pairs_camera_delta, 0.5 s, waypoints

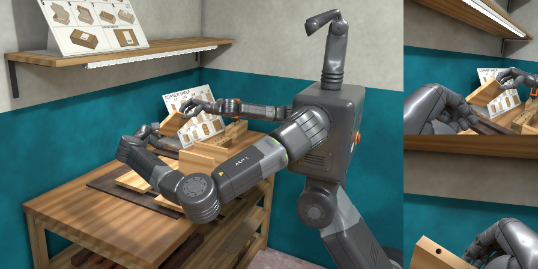R -90 -92 1584, -82 58 3, -55 -79 28, 10, tips 17 31 123, 22 56 125, 4 56 124, -12 56 120, -27 54 109. L -152 25 1244, 52 31 79, 45 69 -57, 24, tips 15 -29 123, 21 -67 125, 4 -69 125, -13 -72 122, -27 -74 109. Base. Camera 689, 3 -94 -34

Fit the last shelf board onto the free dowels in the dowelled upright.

R: position x=+43 y=-41 z=-64 rotation rx=-16.1 ry=-7.2 rz=-2.0 grip=-10 thumb thumb_x=-1 thumb_y=+20 thumb_z=-7 index index_x=-2 index_y=-15 index_z=-7 middle middle_x=+0 middle_y=-5 middle_z=-2 ring ring_x=+0 ring_y=-1 ring_z=+0 little little_x=+1 little_y=-1 little_z=-1 | L: position x=+4 y=-63 z=+84 rotation rx=+10.8 ry=+3.8 rz=-17.1 grip=+10 thumb thumb_x=+0 thumb_y=+6 thumb_z=+1 index index_x=+0 index_y=-4 index_z=+0 middle middle_x=+0 middle_y=-2 middle_z=+1 ring ring_x=+0 ring_y=+0 ring_z=+0 little little_x=+0 little_y=+0 little_z=+0 | base forward=+0 left=+0 turn_left=+0.0
